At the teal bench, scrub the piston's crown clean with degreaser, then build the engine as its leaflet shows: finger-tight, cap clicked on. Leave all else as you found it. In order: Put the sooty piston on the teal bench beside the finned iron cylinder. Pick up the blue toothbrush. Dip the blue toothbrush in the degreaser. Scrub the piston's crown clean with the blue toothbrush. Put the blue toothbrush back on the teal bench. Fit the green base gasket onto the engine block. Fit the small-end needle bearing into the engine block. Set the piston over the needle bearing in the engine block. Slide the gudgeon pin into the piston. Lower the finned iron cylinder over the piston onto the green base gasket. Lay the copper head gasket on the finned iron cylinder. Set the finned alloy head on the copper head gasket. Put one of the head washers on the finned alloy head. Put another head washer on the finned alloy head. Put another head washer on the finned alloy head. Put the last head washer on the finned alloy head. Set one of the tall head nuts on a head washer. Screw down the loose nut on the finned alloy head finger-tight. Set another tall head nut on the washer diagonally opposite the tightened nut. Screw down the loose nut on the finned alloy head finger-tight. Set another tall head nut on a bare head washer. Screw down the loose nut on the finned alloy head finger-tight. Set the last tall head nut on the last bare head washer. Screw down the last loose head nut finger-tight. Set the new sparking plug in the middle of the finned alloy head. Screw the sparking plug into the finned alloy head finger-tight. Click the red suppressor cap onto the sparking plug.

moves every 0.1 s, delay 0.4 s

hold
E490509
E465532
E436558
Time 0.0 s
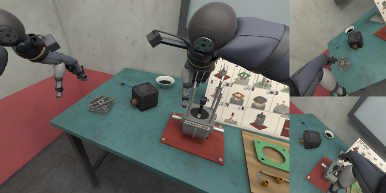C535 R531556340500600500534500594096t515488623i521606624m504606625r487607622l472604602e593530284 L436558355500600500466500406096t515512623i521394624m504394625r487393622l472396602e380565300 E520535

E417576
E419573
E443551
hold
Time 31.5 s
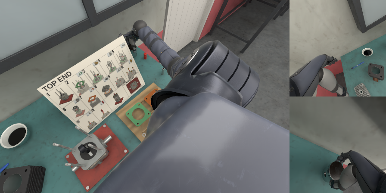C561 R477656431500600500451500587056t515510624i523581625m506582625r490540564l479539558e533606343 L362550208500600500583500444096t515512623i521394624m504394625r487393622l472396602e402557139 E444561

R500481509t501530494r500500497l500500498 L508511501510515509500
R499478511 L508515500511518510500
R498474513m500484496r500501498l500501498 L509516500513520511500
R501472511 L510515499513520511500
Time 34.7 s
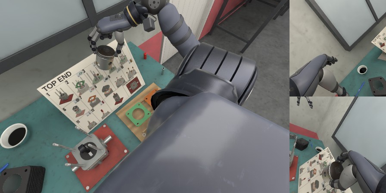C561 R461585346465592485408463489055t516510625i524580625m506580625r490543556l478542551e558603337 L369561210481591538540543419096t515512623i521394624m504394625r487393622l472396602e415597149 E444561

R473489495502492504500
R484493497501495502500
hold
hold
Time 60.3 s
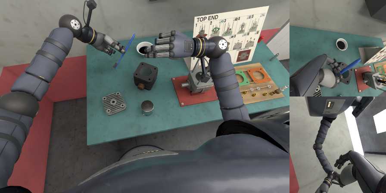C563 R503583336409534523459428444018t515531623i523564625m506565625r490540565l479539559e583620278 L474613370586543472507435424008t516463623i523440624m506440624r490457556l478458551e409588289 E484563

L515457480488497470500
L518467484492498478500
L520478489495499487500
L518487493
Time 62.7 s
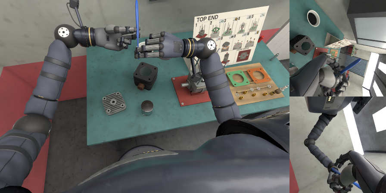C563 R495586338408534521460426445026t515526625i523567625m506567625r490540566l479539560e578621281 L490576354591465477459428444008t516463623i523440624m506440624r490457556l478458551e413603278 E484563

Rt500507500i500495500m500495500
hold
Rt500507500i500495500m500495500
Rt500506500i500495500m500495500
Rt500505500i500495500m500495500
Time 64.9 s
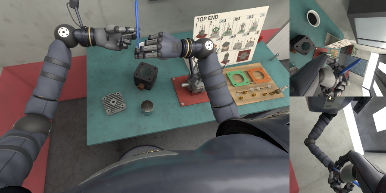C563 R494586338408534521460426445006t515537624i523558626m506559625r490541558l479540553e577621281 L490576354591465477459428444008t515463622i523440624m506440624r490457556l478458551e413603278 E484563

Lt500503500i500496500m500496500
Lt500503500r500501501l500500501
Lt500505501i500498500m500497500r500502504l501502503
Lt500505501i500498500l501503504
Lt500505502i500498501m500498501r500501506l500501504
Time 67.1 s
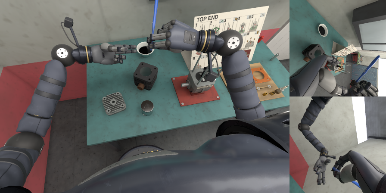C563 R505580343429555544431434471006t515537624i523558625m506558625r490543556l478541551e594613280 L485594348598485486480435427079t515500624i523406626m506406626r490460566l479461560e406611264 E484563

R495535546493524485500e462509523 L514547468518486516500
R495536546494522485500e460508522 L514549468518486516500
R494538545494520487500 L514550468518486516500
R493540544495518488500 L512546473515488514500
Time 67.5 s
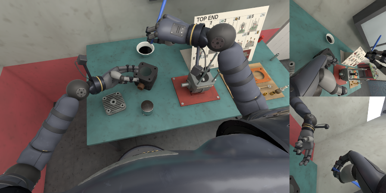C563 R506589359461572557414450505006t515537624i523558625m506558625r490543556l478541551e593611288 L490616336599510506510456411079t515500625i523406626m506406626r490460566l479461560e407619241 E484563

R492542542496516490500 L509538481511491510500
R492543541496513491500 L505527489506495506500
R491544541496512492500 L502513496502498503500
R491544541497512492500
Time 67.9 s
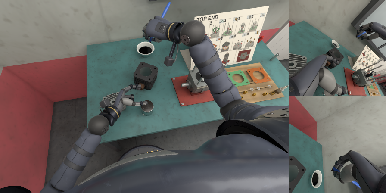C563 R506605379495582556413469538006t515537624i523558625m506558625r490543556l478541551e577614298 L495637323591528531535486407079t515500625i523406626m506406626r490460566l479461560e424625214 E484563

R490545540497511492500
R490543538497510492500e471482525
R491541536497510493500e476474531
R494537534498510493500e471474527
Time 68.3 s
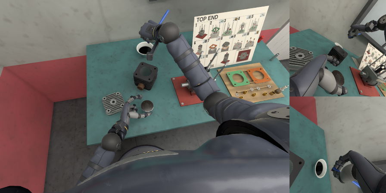C563 R504622397518585550420483557006t515537624i523558625m506558625r490543556l478541551e563613304 L497648318585533541544500410079t515500625i523406626m506406626r490460566l479461560e436625203 E484563

R495533525498507495500
R495526514499504497500
R497514505t501518493i499490496l500501500
L500500499
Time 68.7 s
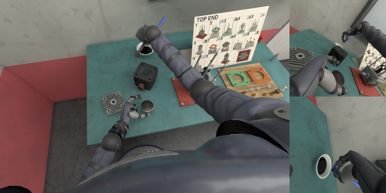C563 R501640413535584541429495570006t515537624i523558625m506558625r490543556l478541551e550606314 L498649318585533541544500410079t515500625i523406626m506406626r490460566l479461560e436625203 E484563

R500500500
hold
hold
R500504501
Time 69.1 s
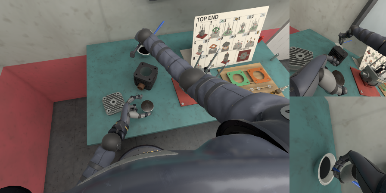C563 R500651420542583537434500576006t514537624i523558625m506558625r490543556l478542551e541600319 L498648318585533541544500410079t515500625i523406626m506406626r490460566l479461560e436625203 E484563

R500509502
R499516502499500499500
R498520502
R499522501
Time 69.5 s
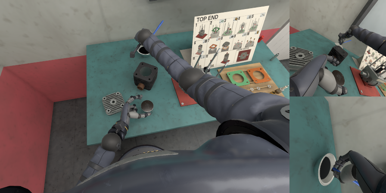C563 R500651421542583537434500575006t514537624i524558625m506559625r490543556l478542551e540600320 L497649318585533541544500410079t515500625i523406626m506406626r490460566l479461560e436625203 E484563

R500520500
R500516499
R500510500
R500506500t503520492
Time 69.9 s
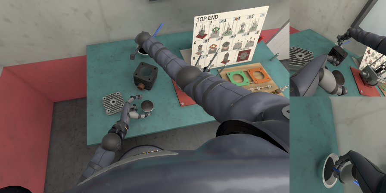C563 R500657421543583536434501575006t514537624i524558625m506559625r490543556l478542551e536598321 L497649318585533541544500410079t515500625i523406626m506406626r490460566l479461560e436625203 E484563

R500502500
R500496500
R500489500
R501482500
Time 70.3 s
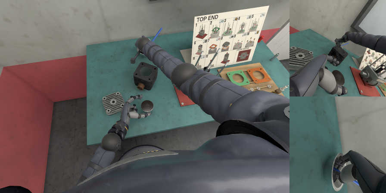C563 R500664422542583536434501575006t514537624i524558625m506559625r490543556l478542551e532595321 L497649318585533541544500410079t515500625i523406626m506406626r490460566l479461560e436625203 E484563

R500477500
R500476500
R500480499
R500486500
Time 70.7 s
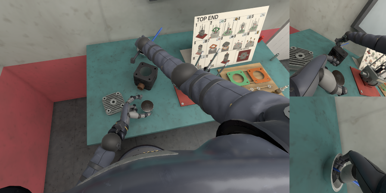C563 R500662422543583536434501575005t514538624i524558625m506559625r490543556l478542551e534596321 L497649318585533541544500410079t515500625i523406626m506406626r490460566l479461560e436625203 E484563

R500491501
hold
R500498500
hold
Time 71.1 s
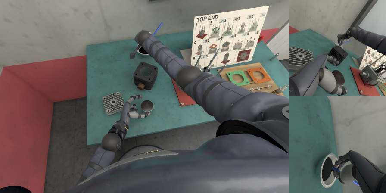C563 R500653421542583536434501575005t514538624i524558625m506559625r490543556l478542551e538598320 L497649318585533541544500410079t515500625i523406626m506406626r490460566l479461560e436625203 E484563

hold
L502505501
L503510502
L504514503
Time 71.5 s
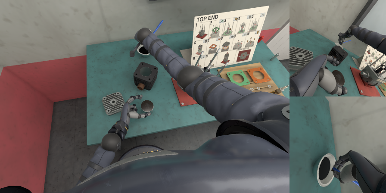C563 R500651422542583536434501575005t514538624i524558625m506559625r490543556l478542551e539598321 L497649318585533541544500410079t515500625i523406626m506406626r490460566l479461560e436625203 E484563

L505517503
L505518502500499499500
L504517502
L503515501500500500500
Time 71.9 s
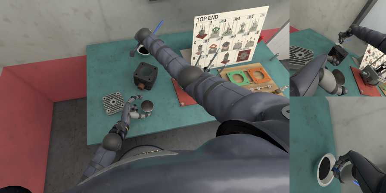C563 R500651422542583536434501575005t514538624i524558625m506559625r490543556l478542551e539598321 L498651318585533541544500410079t515500625i523406626m506406626r490460566l479461560e436625204 E484563

L502512501
L502508501
L502505501
hold
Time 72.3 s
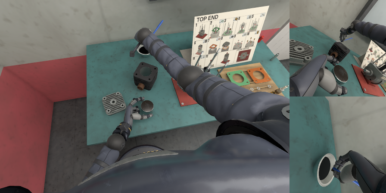C563 R500651422542583536434501575005t514538624i524558625m506559625r490543556l478542551e539598320 L500658319585532542544500410079t515500625i523406626m506406626r490460566l479461560e438626206 E484563

L500501500
hold
hold
Lt500496500i500503500m500505500
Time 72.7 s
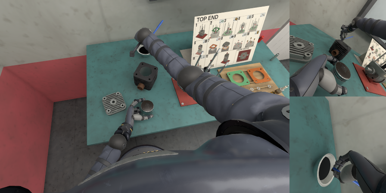C563 R500651422542583536434501575005t514538624i524558625m506559625r490543556l478542551e539598320 L501662320585532542544500410079t515500625i523406626m506406626r490460566l479461560e439626208 E484563

hold
Lt500496500m500505500
Lt500496500i500503500m500505500
Lt500496500m500505500
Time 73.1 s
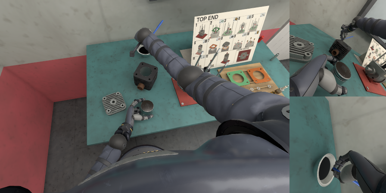C563 R500651422542583536434501575005t514538624i524558625m506559625r490543556l478542551e539598321 L501662320585532542544500410079t515500625i523406626m506406626r490460566l479461560e439626208 E484563

Lt500496500i500503500m500505500
Lt500496500i500503500m500505500
Lt500496500m500501500
Lt500496500i500503500
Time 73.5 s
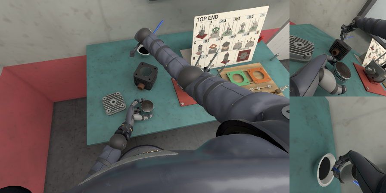C563 R500651422542583536434501575005t514538624i524558625m506559625r490543556l478542551e539598321 L501662320585532542544500410070t515496625i523410626m506412626r490460566l479461560e439626208 E484563

Lt500501500i500503500
Li500503500
Li501503500
Li501504500
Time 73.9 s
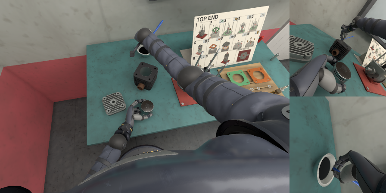C563 R500651422542583536434501575005t514538624i524558625m506559625r490543556l478542551e539598320 L501662320585532542544500410062t515492624i523413626m506417626r490460566l479461560e438626208 E484563

hold
Lt501493500i499502500m500504499
Lt501480498i499507499m500509498r500500498l500500498
Lt502469495i499513498m500514497r500500497
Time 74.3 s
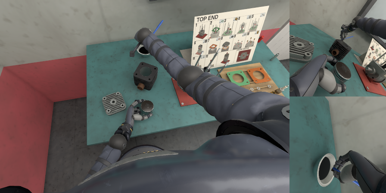C563 R500651422542583536434501575005t514538624i524558625m506559625r490543556l478542551e539598320 L501662320585532542544500410061t515492624i523417626m506416626r490460566l479461560e439626208 E484563

Lt502468495i499515498m500515497l501500497
Lt502467493i499518497m499518496r500500497
R500497497500500501500 Lr500500497l501499497
R500491490499500502500
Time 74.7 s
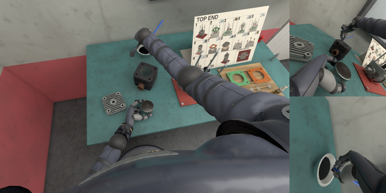C563 R500651422542583536434501575005t514538624i524558625m506559625r490543556l478542551e539598321 L501662320585532542544500410058t515491624i524418626m506418625r490460565l479461559e438626208 E484563

R502483480498499503500 Lr500500497l500500498
R504472468497498505500e531518486 Ll500500498
R504465459495498506500e536516486 Lr499499497l500500498
R504462455494497507500e533513487
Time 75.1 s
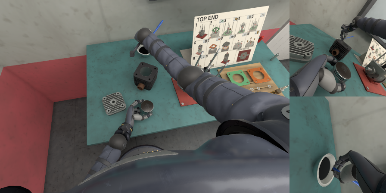C563 R500650421542583536434500575005t514538624i524558625m506559625r490543556l478542551e539599320 L501662320585532542544500410056t515489624i524419625m506418625r491460561l479461556e439626208 E484563

R504465452494497507500e528512486 Ll500499498
R504470450494498507500
R505478447494498507500 Lr500499499l500499499
R505486444494497507500
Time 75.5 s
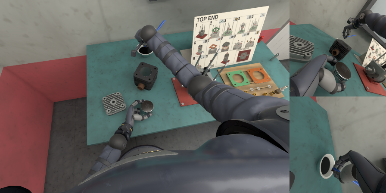C563 R500640409535587534432499574005t514538624i524558625m506559625r490543556l478542551e551606315 L501662320585532542544500410056t515489624i524419625m506418625r490460558l479460553e438626208 E484563

R505491442494497507500
R505494440494498507500 Lr500498499l500499500
R504498440494498507500
R504501441494497507500
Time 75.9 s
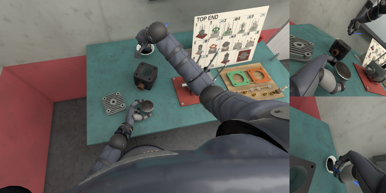C563 R502627387524593528430497571005t514538624i524558625m506559625r490543556l478542551e562611307 L501662320585532542544500410056t515489624i524419625m506418625r490459557l478459551e438626208 E484563

R505507443494497507500
R505515445494497507500
R504524448494497507500
R504531450494498507500
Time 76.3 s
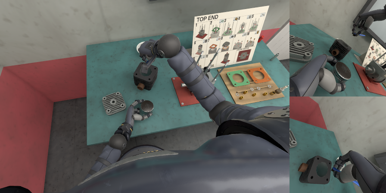C563 R503624362513597522427494568005t514538624i524558625m506559625r490543556l478542551e571618294 L501662320585532542544500410056t515489624i524419625m506418625r490457556l478458551e438626208 E484563

R503534453494498506500
R503534457495497506500
R502528467496498505500e516492460
R502520483e507495476
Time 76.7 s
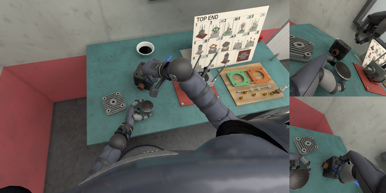C563 R505630338501599515425491565005t514538624i524558625m506559625r490543556l478542551e581621276 L501662320585532542544500410056t515489624i524419625m506418625r490457556l478458551e438626208 E484563

R500512495e502499491
Re501500498
hold
hold
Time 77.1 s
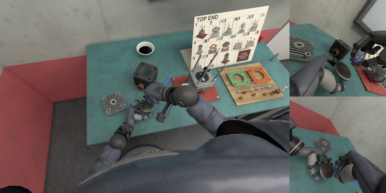C563 R505644320492599508424489564005t514538624i524558625m506559625r490543556l478542551e590619255 L501662320585533542544500410056t515489624i524419625m506418625r490457556l478458551e438626208 E484563

hold
hold
R500501501
R500502500
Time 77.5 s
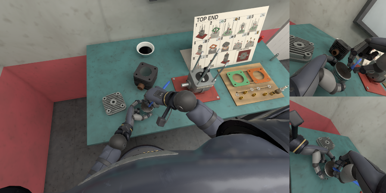C563 R506647318492599507424489564005t514538624i524558625m506559625r490543556l478542551e590619253 L501662319585533542544500410056t515490624i524419625m506418625r490457556l478458551e439626208 E484563

R501504500500499500500
R501506500
R501506500
R500504500
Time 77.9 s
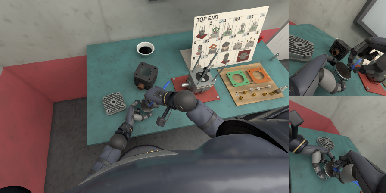C563 R506648319492599507424489564005t514538624i524558625m506559625r490543556l478542551e590619253 L501662320585533542544500410056t515490624i524419625m506418625r490457556l478458551e439626208 E484563

R500502500
Lt501467493i499516498
hold
hold
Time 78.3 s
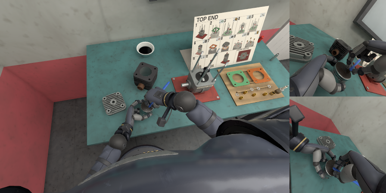C563 R506650319492599507423490563005t514538624i524558625m506559625r490543556l478542551e591618253 L501662320585533542544500410056t515490624i524419625m506418625r490457556l478458551e438626208 E484563

R500501500
R500502500
R500502500
R500503499
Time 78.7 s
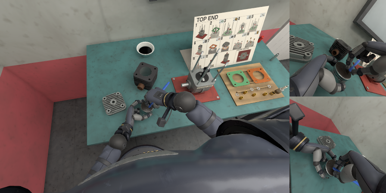C563 R506650319492599507423489563005t514538624i524558625m506559625r490543556l478542551e591618253 L501662320585533542544500410056t515490624i524419625m506418625r490457556l478458551e438626208 E484563

hold
R500502500
R500502500499500500500
hold
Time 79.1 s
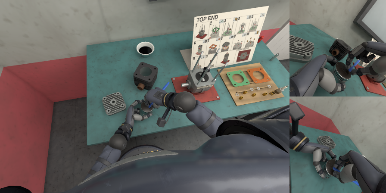C563 R506650319492599507423489563005t514538624i524558625m506559625r490543556l478542551e591618253 L501662320585532542544500410056t514489624i524419625m506418625r490457556l478458551e438626208 E484563

hold
R493502490
R489502486
R503502504
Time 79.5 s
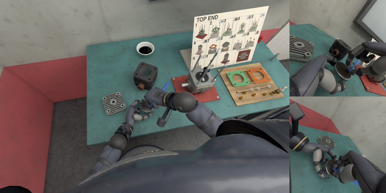C563 R506651319492599507423489563005t514538624i524558625m506559625r490543556l478542551e591618253 L501662320585532542544500410056t514489624i524419625m506418625r490457556l478458551e439626208 E484563

R518502522
R506502507
R486502483
R494501493
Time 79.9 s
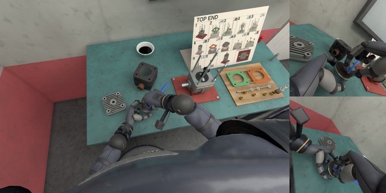C563 R504650316492599507423489563005t514538624i524558625m506559625r490543556l478542551e589619251 L501662320585533542544500410056t514489624i524419625m506418625r490457556l478458551e438626208 E484563

R513502516
R505502506
R486501483
R494501492
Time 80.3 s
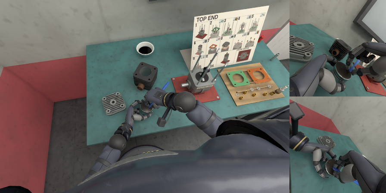C563 R504650317491599507423489563005t514538624i524558625m506559625r490543556l478542551e590619252 L500662319585533542544500410056t514490624i524419625m506419625r490457556l478458551e438626208 E484563

R513502515
R504502506
R486502483
R494501491
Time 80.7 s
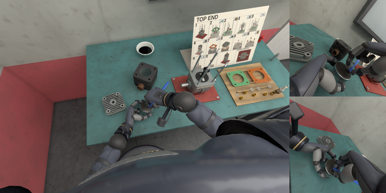C563 R504650317491599506423489563005t514538624i524558625m506559625r490543556l478542551e590619252 L500662319585533542544499410056t514490624i524419625m506419625r490457556l478458551e437626208 E484563

R511502513
R502502504
R485501483
R494501492e494504492
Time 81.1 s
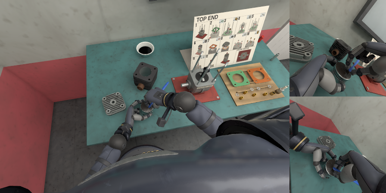C563 R504651317491599506423489563005t514538624i524558625m506559625r490543556l478542551e590619252 L500662319585533542544499410056t514490624i524419625m506419625r490457556l478458551e437626208 E484563

R512502514
R503502504
R486502482
R495501492
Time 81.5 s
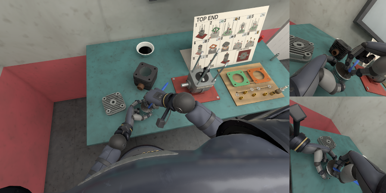C563 R504651316491599506423489563005t514538624i524558625m506559625r490543556l478542551e589619251 L500662319585533542544499410056t514490624i524419625m506419625r490457556l478458551e438626208 E484563

R512502515
R504502506
R486502483
R495501492
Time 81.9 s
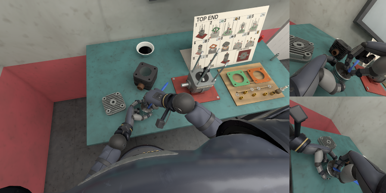C563 R503650316491599507423489563005t514538624i524558625m506559625r490543556l478542551e589619251 L500662319585533542544499410056t514490624i524419625m506419625r490457556l478458551e438626208 E484563

R513502515
R504502506
R486502483
R495501493t504519492i498491497m499490495
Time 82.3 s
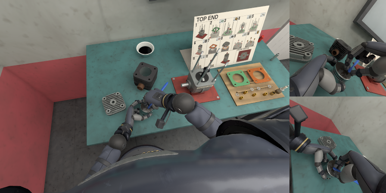C563 R503650316492599507423489563005t514538624i524558625m506559625r490543556l478542551e589619251 L500662319585533542544499410056t514490624i524420625m506419625r490457556l478458551e438626208 E484563

R513501515
R504502506
R486502483
R495501493
